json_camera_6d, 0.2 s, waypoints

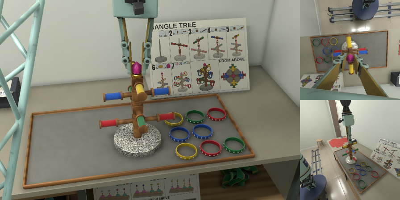R -40 -105 1078, -1 82 57, -100 -2 1, 29. Camera 1642, 1 -82 -57
{"arm": {"position": [-0.040, -0.105, 1.078], "rotation": [-0.026, 0.571, -0.821, -1.000, -0.024, 0.014], "gripper": 0.029}}

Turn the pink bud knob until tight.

{"arm": {"position": [-0.039, -0.104, 1.078], "rotation": [-0.047, 0.571, -0.820, -0.999, -0.036, 0.032], "gripper": 0.020}}
